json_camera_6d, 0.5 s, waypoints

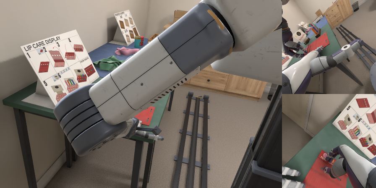R -118 68 995, 7 90 42, -97 -3 23, 19, tips 15 29 124, 23 62 124, 7 63 124, -10 40 66, -21 39 59. L -31 199 884, -5 82 57, -15 55 -82, 96, tips 123 -21 42, 27 -148 91, 4 -160 92, -19 -150 90, -39 -123 85. Base. Camera 1350, 10 -88 -46
{"right": {"position": [-0.118, 0.068, 0.995], "rotation": [-0.219, 0.427, -0.877, -0.973, -0.031, 0.228], "gripper": 0.019, "thumb": [0.015, 0.029, 0.124], "index": [0.023, 0.062, 0.124], "middle": [0.007, 0.063, 0.124], "ring": [-0.010, 0.040, 0.066], "little": [-0.021, 0.039, 0.059]}, "left": {"position": [-0.031, 0.199, 0.884], "rotation": [0.988, 0.125, -0.092, -0.147, 0.554, -0.819], "gripper": 0.096, "thumb": [0.123, -0.021, 0.042], "index": [0.027, -0.148, 0.091], "middle": [0.004, -0.160, 0.092], "ring": [-0.019, -0.150, 0.090], "little": [-0.039, -0.123, 0.085]}, "base": [0.000, 0.000, 0.000]}

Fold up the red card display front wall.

{"right": {"position": [-0.130, 0.037, 1.000], "rotation": [-0.219, 0.427, -0.877, -0.951, 0.107, 0.290], "gripper": 0.069, "thumb": [0.015, 0.009, 0.124], "index": [0.023, 0.091, 0.124], "middle": [0.005, 0.095, 0.124], "ring": [-0.010, 0.040, 0.066], "little": [-0.021, 0.040, 0.059]}, "left": {"position": [-0.034, 0.220, 0.883], "rotation": [0.991, 0.104, -0.085, -0.124, 0.453, -0.883], "gripper": 0.096, "thumb": [0.123, -0.021, 0.043], "index": [0.028, -0.139, 0.102], "middle": [0.005, -0.151, 0.104], "ring": [-0.018, -0.141, 0.102], "little": [-0.039, -0.123, 0.085]}, "base": [0.000, 0.000, 0.000]}
